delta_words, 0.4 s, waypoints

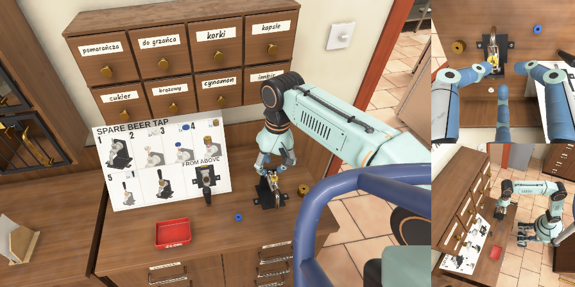R 124 551 465, -1 100 0, -93 -1 36, 37, tips 0 -27 147, 23 13 147, -23 13 147. Base. Camera 746, -4 69 72, 100 6 0

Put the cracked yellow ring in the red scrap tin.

R right 21 down 45 away 12 ccw 1 open 1t500500500i501500500m500500500
